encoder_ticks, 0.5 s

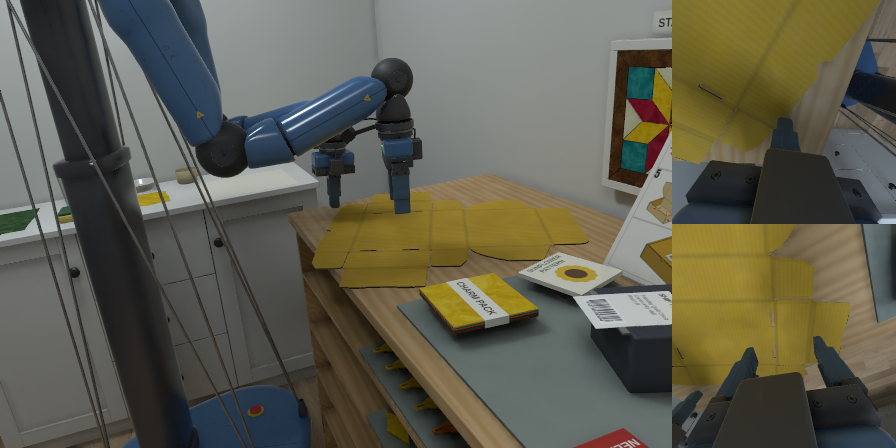R joints -8 13 99 0 -112 11, 501 -156 116, 0 0 -100, -4 -100 0, 80. L joints -19 -4 106 1 -106 -59, 377 109 46, -7 1 -100, -98 -21 7, 0. Torso joints 780. Base. Camera 373 -1106 419, 0 94 -33, 99 -4 -10
1955,2194,3170,2045,778,2169,80,1832,2004,3251,2061,845,1381,0,780,0,0,2048

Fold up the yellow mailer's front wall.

1822,2240,2976,2049,930,2397,80,1716,1992,3241,2063,861,1263,0,780,0,0,2048
